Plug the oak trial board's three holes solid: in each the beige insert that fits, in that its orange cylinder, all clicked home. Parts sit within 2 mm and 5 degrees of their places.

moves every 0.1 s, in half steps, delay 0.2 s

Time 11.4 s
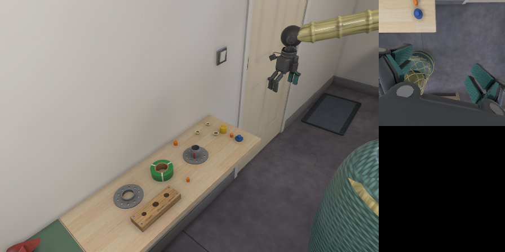C536 R600650525501600500586499551112e707565478

hold
R503500500 B500500501
R507500501500502500500 B500500504
R510498501 B500500509
R513498501500502500500 B500500513
R518500501500502500500 B500500516
R525500503500504500500 B500500518
R531500504500506500500 B500500520
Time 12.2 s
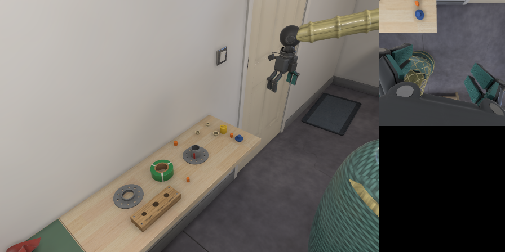C536 R598650524500600500586499552112e706566479

R537500504500506500500 B500500520
R542500505500506500500e537512494 B500500520
R543498507500508500500e539514496 B500500520
R543500508500508497500e536510493 B500500518
R541500506500506497500 B500500515
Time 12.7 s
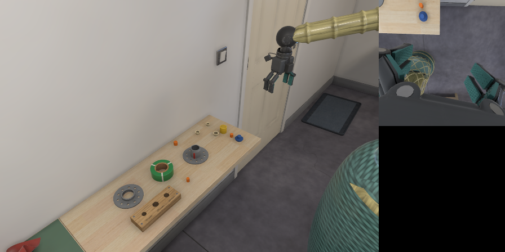C536 R594650523500600500584500554112e705567482

R537500504500506500500 B500500511
R532498505500506500500 B500500507
R528500504
R520500503500504500500
R516498501
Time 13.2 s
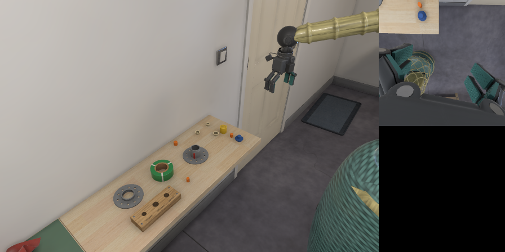C536 R596650524500600500585500552112e708570484

R510498500
R504500499
R500500500
hold
hold
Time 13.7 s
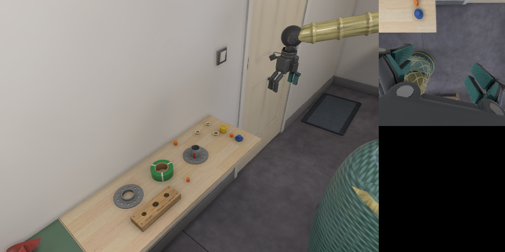C536 R600650525500600500586500551112e711571483

R481500502500486500491
R462504506500472500482
R438512512500466500500
R421518515500466500484e429502536
R410528518500466500500e416508541
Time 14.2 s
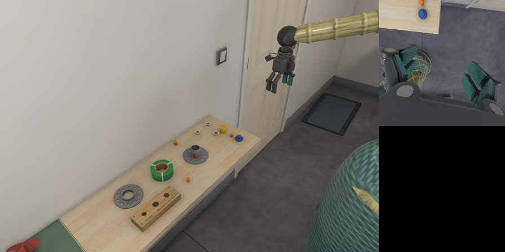C536 R595651526500600500578500562094e708571485

R405538520501466502491e409512542
R403548518501466502500e407516540
R408554517501466502492e409522539
R411560518501466502500e412528537
R412564517501466502491e415534534
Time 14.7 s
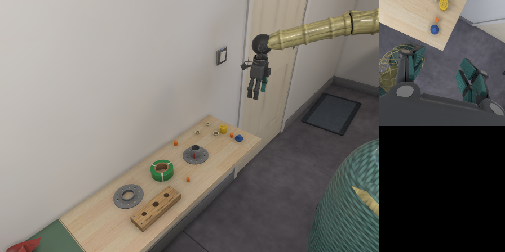C536 R570661530501600500554500584072e684573496

R416568516501466502500e418540535
R419570516501466502492
R424574515501466504500
R427580513501468502500
R431582512501468502500e429556526
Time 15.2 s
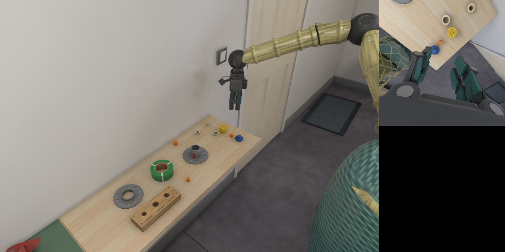C536 R544682535501600500521500598050e655585506

R434584512501466502500e437562526
R444588512501466502500e441562522
R454588509502466503500e449558519
R468578507502466503500e465552517
R478564504501466502500e475546514
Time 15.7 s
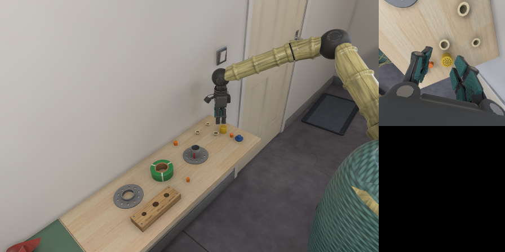C536 R528705538501600500489500599050e636601512

R490548503501466502500
R496532501501468502500
R500514500501480502500
hold
hold
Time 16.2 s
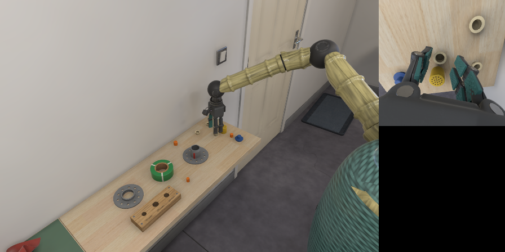C536 R525717538500600500462500593050e632609514

hold
R500510497
R501520494500500500491
R502524493
R502520496
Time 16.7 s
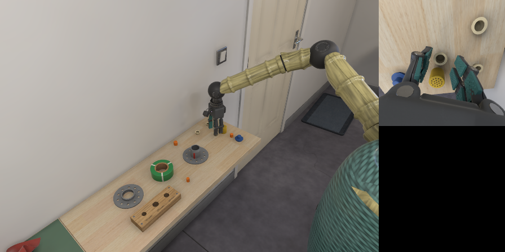C536 R525719538500600500461500592050e632611515

R500514497
R499510498
hold
hold
R500498500500500500460
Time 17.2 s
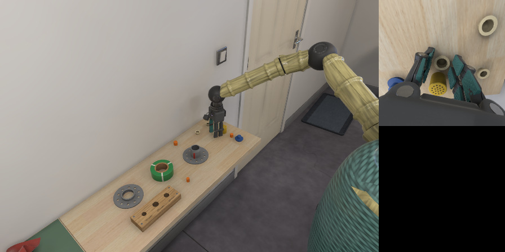C536 R525723537500600500461500592041e631612515

hold
hold
hold
hold
hold
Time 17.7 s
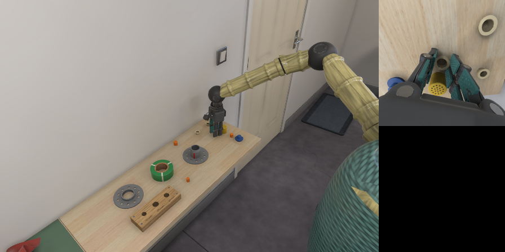C536 R525723537500600500461500592028e631612515

R499484498500510500500e503496500
R496466495500518500500
R487448480500520500500
R475442461500518500500
R462444441499520498500e475460477
R453452428499520498500e465464474
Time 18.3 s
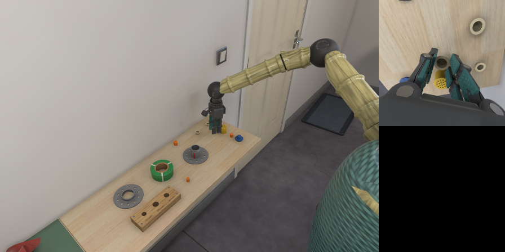C536 R523715534499600500473500596028e631608514

R448464419500520500500e457466470
R447470417500520500500e453468468
R445474414500518500500e447472467
R442478414500518500500e446474466
R445484414498520501500e445478464
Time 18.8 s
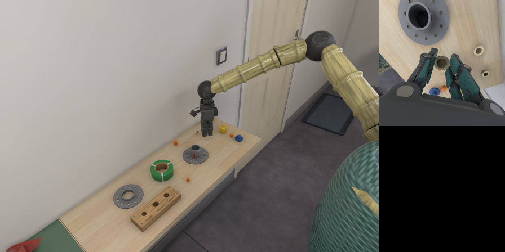C536 R510704513500600500492500600028e622598506

R445488414498520501500e444480462
R445488414500520500500e441482459
R445490414500520500500e440484458
R443492412500520500500e441486455
R443494412498520501500
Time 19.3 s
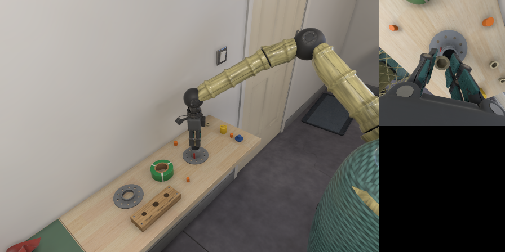C536 R495700489500600501511499599028e606591495

R443498412498518501500
R445498414500518500500e440494448
R445500414500520500500e440498448
R443502412498520501500e440500445
R443504412498520501500e441502442
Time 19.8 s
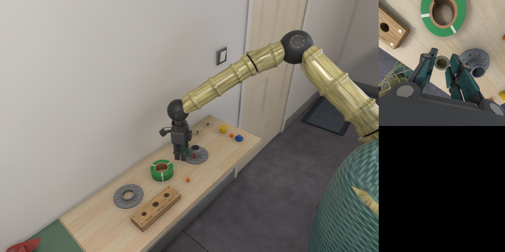C536 R480699465501600500529499596028e589588481

R445506411500520500500e441508442
R445510414501518502500e442510441
R445514414501518502500e443512438
R448518419500520500500
R450522425498520501500
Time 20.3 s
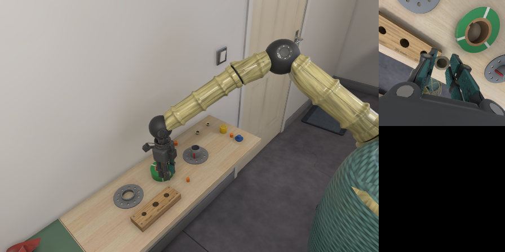C536 R465701441500600500546500589028e573590464

R460526437500520503500
R471526452501520502500e468522464
R483524471500518500500e480528490
R490524487498518501500e489528508
R496514498e497516512
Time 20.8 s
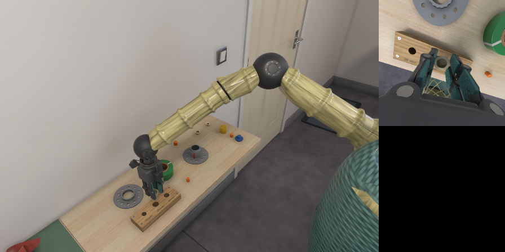C536 R455708423501600501562499578028e560595449

Re499506506
R500498497
hold
hold
hold
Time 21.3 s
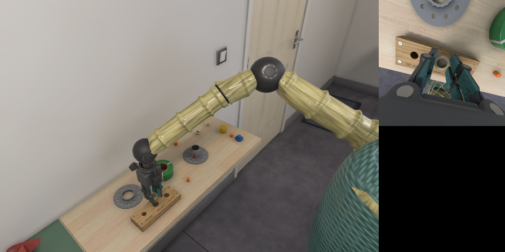C536 R454710422500600500567500574028e558599450

R505502494
R508506487
R506510485
R505512486
R504514489e498510507
R504514495e499516516
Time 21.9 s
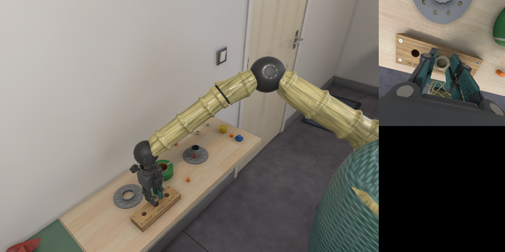C536 R455712420500600500567500574028e558598449

R502512499e499518516
R502508499e499518516
R502508499e498514511
R500510500
R500510500
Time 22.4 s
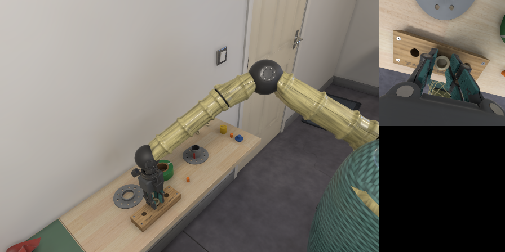C536 R456715418500600500567500574028e557603453

R500514500
hold
hold
hold
R500500500500500500510
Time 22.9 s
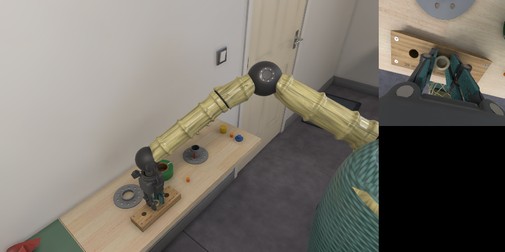C536 R456717418500600500567500574028e557604453

R500498500500500500508
R500494500
R500492500
R500488500
R500486500
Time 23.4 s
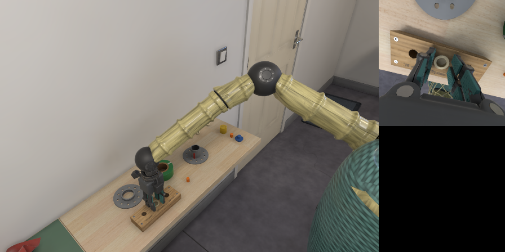C536 R456716419500600500567500574037e557603453

hold
hold
R500500500500500500481
hold
hold
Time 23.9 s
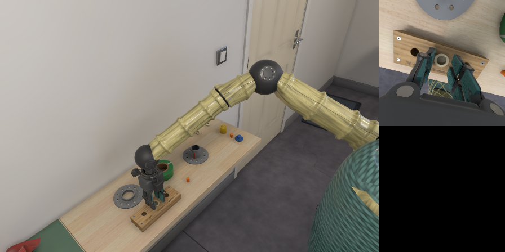C536 R456714419500600500567500574037e558602453

hold
hold
R500506500
R500514500
R499518498
R500516500
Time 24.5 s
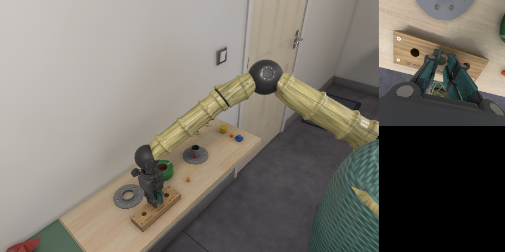C536 R456715419500600500567500574018e557603452

R502518499
R500522500
hold
hold
hold
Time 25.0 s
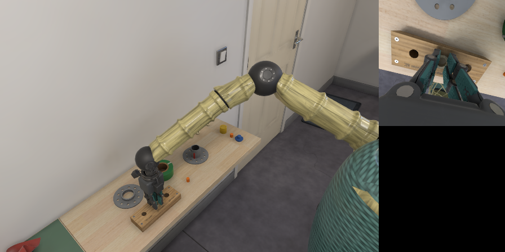C536 R455716419500600500567500574018e557603452

R500506500500500500503
R501488502500500500505e505494506
R506464521e516482515
R510446543500500500503e528476527
R515448569
R518464587500500500503
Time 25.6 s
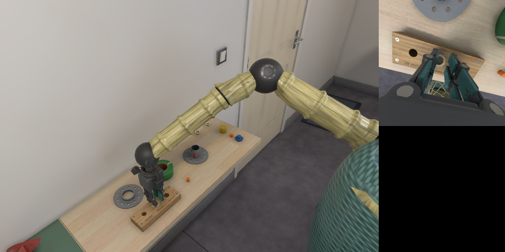C536 R456709423500600500567500574026e560600455

R518474597
R519480598499500498503e537502552
R522484599e537506552
R521490600e535506546
R521494600e533508543
